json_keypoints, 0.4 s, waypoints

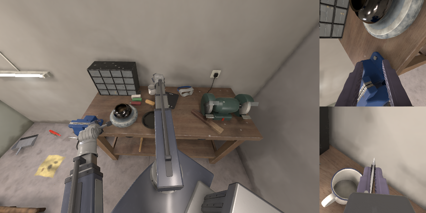R 592 -762 1066, 63 -55 -55, -48 -83 28, 7. L 569 -155 1044, 65 -41 -64, -65 14 -75, 34. Camera 8 -65 1657, 41 -54 -74, -80 -60 0
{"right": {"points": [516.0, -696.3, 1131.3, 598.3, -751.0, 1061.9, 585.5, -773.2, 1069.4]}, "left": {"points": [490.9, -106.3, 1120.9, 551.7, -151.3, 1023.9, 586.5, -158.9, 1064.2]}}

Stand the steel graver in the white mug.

{"right": {"points": [541.6, -700.9, 1136.7, 636.4, -744.6, 1076.6, 626.4, -761.9, 1076.8]}, "left": {"points": [490.7, -106.3, 1120.5, 551.7, -151.4, 1023.6, 586.5, -159.0, 1064.0]}}
